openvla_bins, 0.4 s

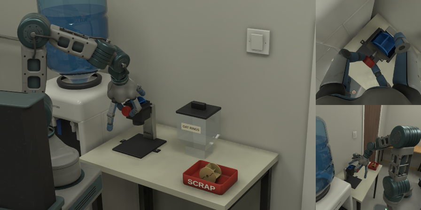R -115 18 1898, 8 65 75, 81 40 -43, 29, tips 0 -24 156, 98 0 156, 0 24 157, -97 0 156. Camera 1659, -4 -93 -36

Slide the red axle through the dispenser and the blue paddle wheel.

132 126 134 128 128 128 23 128 128 128 128 128 128 128 128 128 128 128 128
